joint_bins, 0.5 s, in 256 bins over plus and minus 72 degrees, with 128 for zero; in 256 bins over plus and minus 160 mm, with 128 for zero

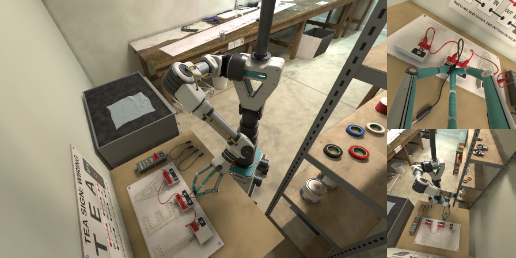R joints 115 2 -128 105 -121 86 50, 601 -54 76, 72 -38 -58, -49 -87 -4, 6, tips 0 -12 199, 4 7 197, -5 6 197. Torso joints 314. Base. Camera 860 178 835, -56 -42 -72, -50 86 -11

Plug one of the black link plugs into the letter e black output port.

120 120 118 121 117 135 137 0 128 124 130 133 130 130 123 131 130 133 128 128 128
